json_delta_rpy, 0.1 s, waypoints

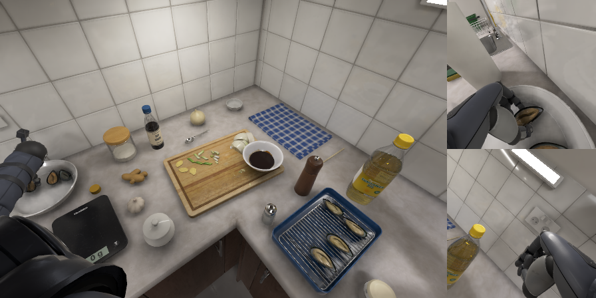R 586 -328 317, 40 -8 -91, 89 -20 40, 0, tips 21 44 80, 17 48 125, 6 44 74, -10 40 66, -22 39 60. L 213 834 25, 16 27 -95, 84 -54 -2, 18, tips 15 -22 125, 15 -66 125, 7 -44 65, -10 -41 58, -22 -40 53. Base. Head 25 46. Camera 123 34 650, 63 29 -72, 42 -91 0

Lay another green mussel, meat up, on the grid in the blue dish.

{"right": {"position": {"x": -0.1, "y": -0.4, "z": 0.1}, "thumb": {"thumb_x": 0.0, "thumb_y": 0.1, "thumb_z": 0.0}, "index": {"index_x": -0.2, "index_y": -0.7, "index_z": 0.1}, "middle": {"middle_x": -0.5, "middle_y": -0.2, "middle_z": 1.5}, "ring": {"ring_x": -0.6, "ring_y": -0.2, "ring_z": 1.1}, "little": {"little_x": -0.5, "little_y": -1.0, "little_z": 1.1}}, "left": {"position": {"x": 2.8, "y": -3.1, "z": 31.8}, "rotation": {"roll": 0.1, "pitch": 0.1, "yaw": 0.0}, "grip": 0.04, "thumb": {"thumb_x": 0.5, "thumb_y": -5.5, "thumb_z": -1.0}, "index": {"index_x": 0.0, "index_y": 4.1, "index_z": -1.0}, "middle": {"middle_x": -0.1, "middle_y": 0.0, "middle_z": 0.6}, "ring": {"ring_x": 0.0, "ring_y": -1.5, "ring_z": 0.5}, "little": {"little_x": 0.5, "little_y": 0.0, "little_z": -0.3}}, "base": {"forward": -0.1, "left": 0.0, "turn_left": 0.0}, "head": {"pan": -0.1, "tilt": 0.0}}
